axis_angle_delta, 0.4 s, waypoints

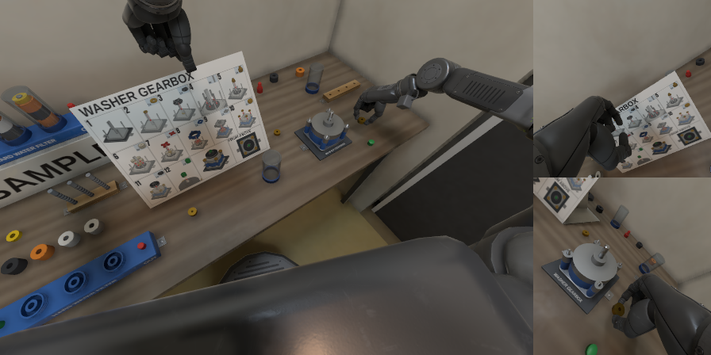R 498 -438 78, 0 0 -100, 83 55 0, 10, tips 15 28 124, 16 63 125, 7 44 67, -10 41 60, -22 41 54. L 458 57 343, 0 -1 -100, -91 -42 0, 6, tips 17 -32 106, 18 -62 108, 6 -44 75, -10 -40 66, -22 -39 59. Base. Head -12 59. Camera 71 -17 566, 48 -11 -87, -21 -98 0

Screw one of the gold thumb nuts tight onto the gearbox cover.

right position: -1.7 5.8 4.6; rotation: 0.00 0.01 1.00 14.3; gripper: 0.0; thumb: 0.1 0.5 -0.1; index: 0.1 -0.5 -0.1; middle: 0.0 0.0 0.0; ring: 0.0 -0.1 0.1; little: 0.0 0.0 0.1
left position: 0.0 0.0 0.0; gripper: 0.6; thumb: 0.0 0.0 0.0; index: 0.0 0.0 0.0; middle: 0.0 0.0 0.0; ring: 0.0 0.0 0.0; little: 0.1 0.0 0.0
base: 0.0 -0.1 0.0
head: 0.0 -0.3
